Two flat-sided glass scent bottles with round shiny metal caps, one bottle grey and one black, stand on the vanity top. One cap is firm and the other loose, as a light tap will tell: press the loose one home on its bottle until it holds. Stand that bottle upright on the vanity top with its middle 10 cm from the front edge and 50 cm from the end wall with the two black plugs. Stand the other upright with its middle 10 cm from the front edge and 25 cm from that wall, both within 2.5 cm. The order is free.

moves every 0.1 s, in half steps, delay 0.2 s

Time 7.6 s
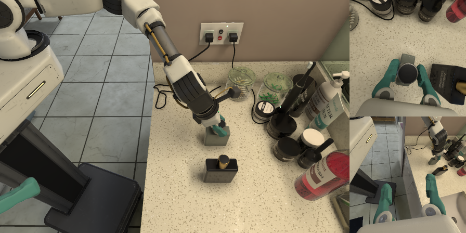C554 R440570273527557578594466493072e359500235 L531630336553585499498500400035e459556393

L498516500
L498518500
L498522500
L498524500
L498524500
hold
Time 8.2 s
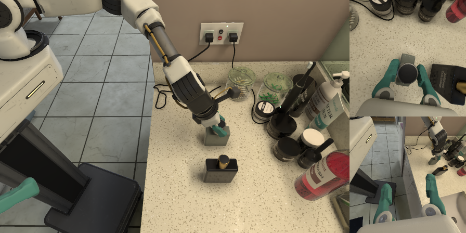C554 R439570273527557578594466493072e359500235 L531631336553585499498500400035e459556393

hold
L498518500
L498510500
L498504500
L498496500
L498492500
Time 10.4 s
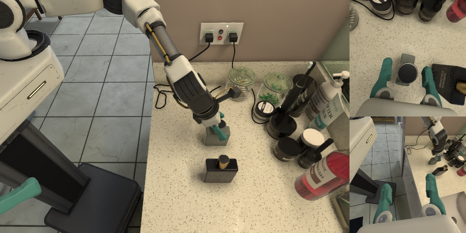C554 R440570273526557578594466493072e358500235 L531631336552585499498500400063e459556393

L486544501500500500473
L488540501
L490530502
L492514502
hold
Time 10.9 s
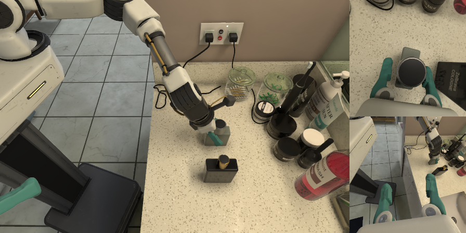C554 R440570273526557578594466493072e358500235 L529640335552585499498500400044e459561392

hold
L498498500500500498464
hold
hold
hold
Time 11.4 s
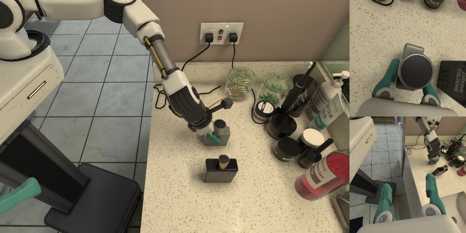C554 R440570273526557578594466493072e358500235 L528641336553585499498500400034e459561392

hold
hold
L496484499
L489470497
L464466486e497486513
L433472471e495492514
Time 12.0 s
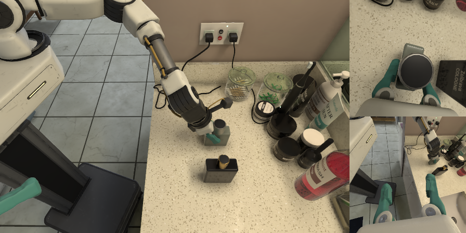C554 R440570273526557578594466493072e358500235 L528639335553585499498500400033e459560393

L408482461e496498509
L402490452e500500500
L405496439e509510477
L416496424e515514461
L433498409e522520437
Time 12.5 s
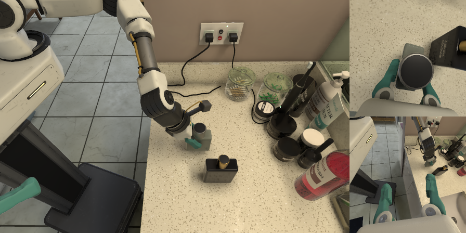C554 R440570273526557578594466493072e358500235 L506635323553585499498500400033e458559394

L448500397e523524418
L465504391e520528405
L479504390
L488504400
L493502411
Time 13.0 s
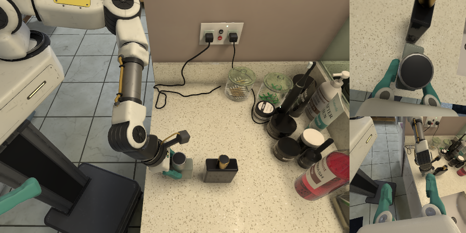C554 R440570273526557578594466493072e358500235 L497636298552585499498500400033e463565374

L498500435
L500498457
L500496482
hold
hold
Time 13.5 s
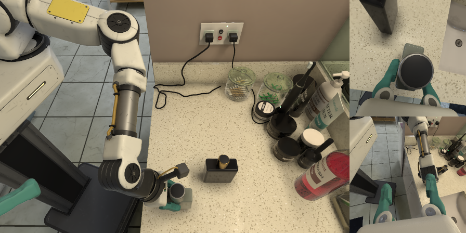C554 R440570273526557578594466493072e358500235 L496637285553585499498500400033e463567360

hold
hold
hold
L500498502
hold
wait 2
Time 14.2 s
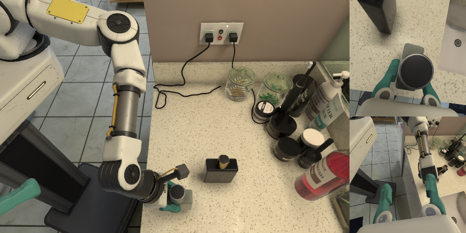C554 R440570273526557578594466493072e358500235 L497637285553585499498500400033e463567360

L499506502
L499516502
L499520502
L499520502500500500530
L497512503
hold
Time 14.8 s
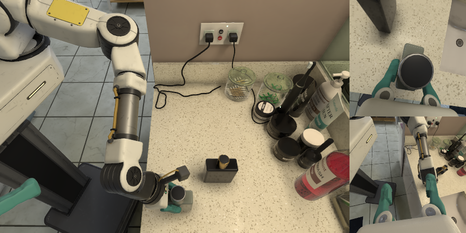C554 R440570273526557578594466493072e358500235 L497640285553585499498500400033e463569359

hold
hold
hold
hold
hold
L499482502
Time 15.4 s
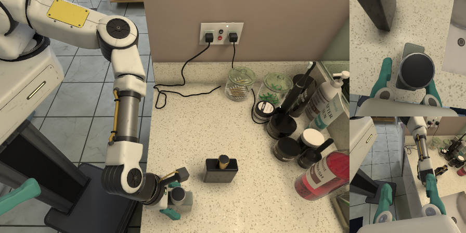C554 R440570273526557578594466493072e358500235 L496642285553585499498500400063e462569359

L496460501
L492432502
L488412503
L491394504
L502392510e508456525
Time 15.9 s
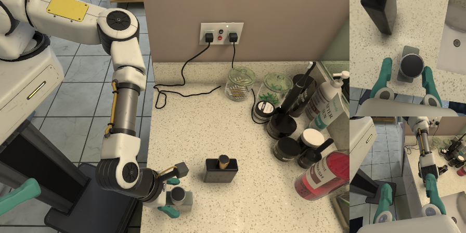C554 R440570273526557578594466493072e358500235 L495630285553585499498500400063e464564362

L534418529e505470536
L570452549
L593476562
L600488564500498498500
L593496562
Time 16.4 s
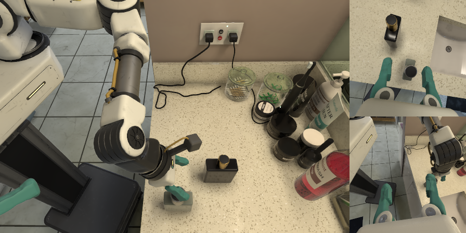C554 R440570273526557578594466493072e358500235 L506613293552585499498500400063e465556370

L581496554
L559496541
L540496527500500498500
L520498516
hold
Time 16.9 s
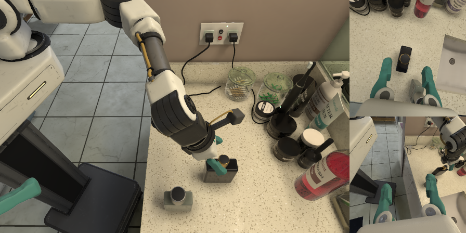C554 R440570273527557578594466493072e358500235 L525613304553585499499500400063e465555376

hold
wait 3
L496498499
hold
hold
hold
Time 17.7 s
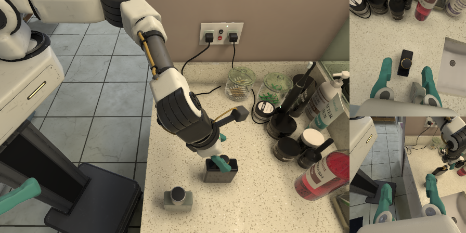C554 R440570273526557578594466493072e358500235 L525613305553585499499500400063e465555376

L499514502
L500534502
L502556501
L502568501
L502574500
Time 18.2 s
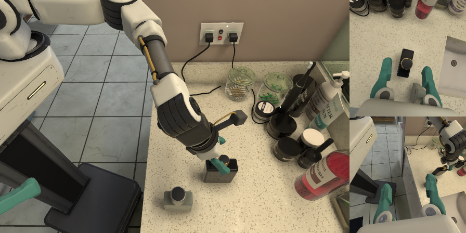C554 R440570273526557578594466493072e358500235 L526621305553585500499500400063e465558375

L500572500500502498476
L500560502
L498542500
L499522502
L499506502
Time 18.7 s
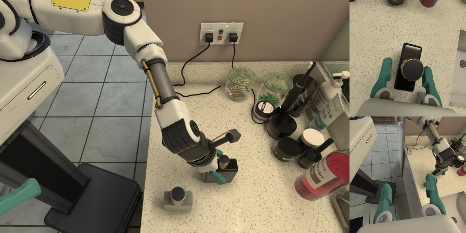C554 R440570273526557578594466493072e358500236 L527635305554584499498500400063e464565371

hold
L498498500500500500461
hold
hold
hold
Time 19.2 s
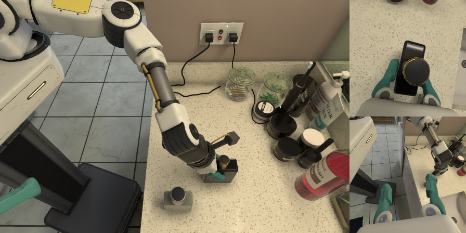C554 R440570273526557578594466493072e358500235 L527636305554584499498500400036e464566371

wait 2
L497484503
L492470510e500492518
L479464532e497486546
L462470555e492486568
L449480576
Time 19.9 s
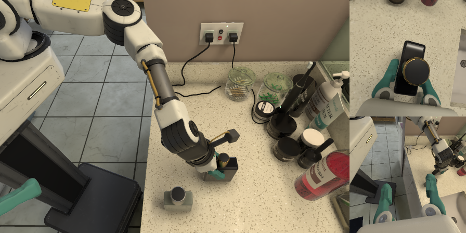C554 R440570273526557578594466493072e358500236 L524632308554584499498500400036e463564375

L441488588
L438494593
L436500594
L438504591
L437506589
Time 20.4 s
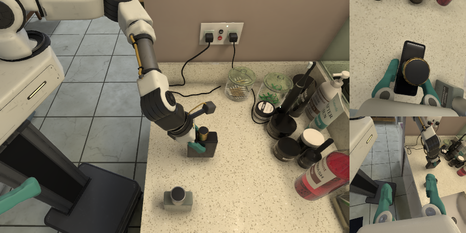C554 R440570273526557578594466493072e358500235 L511630327554584499498500400036e457560397

L442504584
L450504572e450494557
L463504552e461494542
L475504533
L488500517
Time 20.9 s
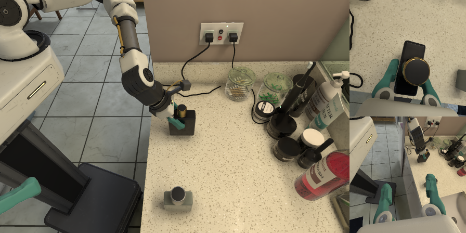C554 R440570273526557578594466493072e358500235 L499632346554584499498500400036e445557414

hold
hold
hold
L496506501
L496516501
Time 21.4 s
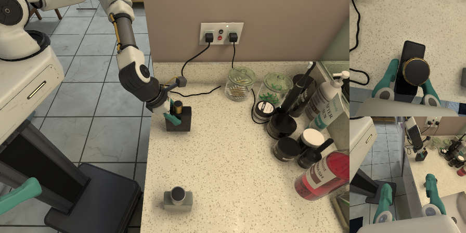C554 R440570273526557578594466493072e359500235 L498632348554584499498500400036e443557415

L496522501
L498522500500498500527
L498514500
L498502500500500500500
L498500500
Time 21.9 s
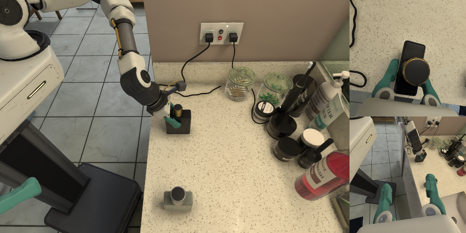C554 R440570273526557578594466493072e359500235 L497637348554584499499500400050e444559415

hold
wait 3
L496486501
L492470500
L488448501
L482432500
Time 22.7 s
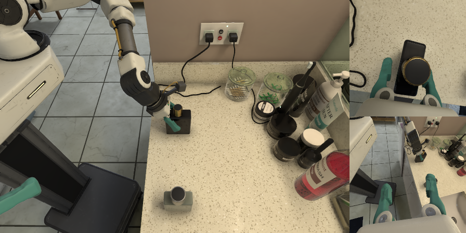C554 R440570273526557578594466493072e359500235 L497635348554584499498500400063e443558415

L475418500
L469412501
L465420500e476462520
L463434501
L469454501
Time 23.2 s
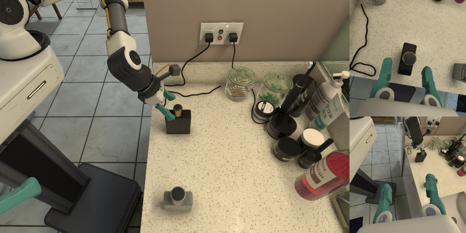C554 R440570273526557578594466493072e359500235 L491615348554584499498500400063e439547419

L478470501
L487486499
hold
L498498500
hold
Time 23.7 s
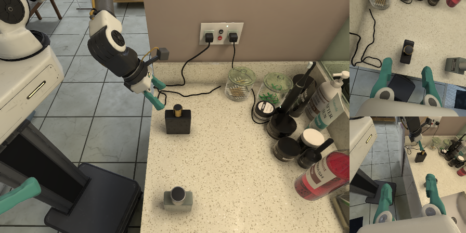C554 R440570273526557578594466493072e359500235 L486609348554584499498500400063e436544421

hold
hold
hold
hold
hold
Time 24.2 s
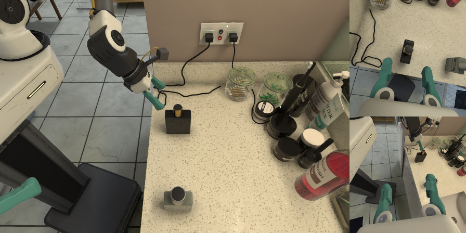C554 R440570273526557578594466493072e359500235 L486609348554584499498500400063e436544421

hold
hold
hold
hold
hold
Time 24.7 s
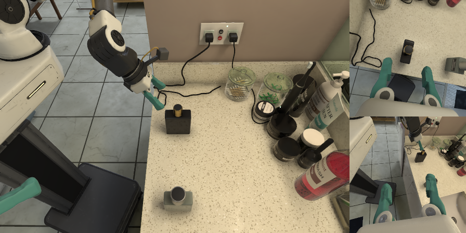C554 R440570273526557578594466493072e359500235 L486609348554584499498500400063e436544421

done
